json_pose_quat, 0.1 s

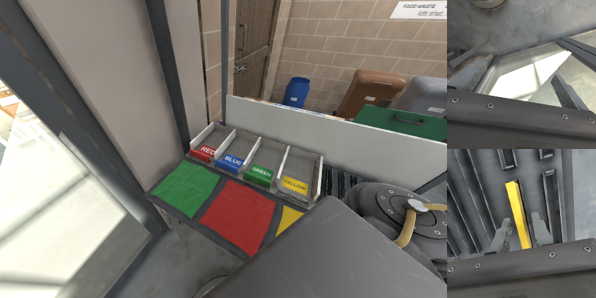R -93 -775 47, 10 -17 -98, -87 -49 -1, 34. L 355 435 335, 0 0 -100, 0 100 0, 110. Base. Head -32 43. Camera 121 -45 643, 62 -38 -68, -52 -85 0
{"right": {"position": [-0.093, -0.775, 0.047], "rotation": [0.047, 0.860, -0.501, 0.088], "gripper": 0.034}, "left": {"position": [0.355, 0.435, 0.335], "rotation": [0.000, 0.000, -1.000, 0.000], "gripper": 0.110}, "base": [0.000, 0.000, 0.000], "head": [-0.551, 0.749]}

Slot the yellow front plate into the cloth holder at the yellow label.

{"right": {"position": [-0.092, -0.774, 0.035], "rotation": [0.049, 0.860, -0.500, 0.088]}, "left": {"position": [0.355, 0.436, 0.335]}, "head": [-0.549, 0.749]}
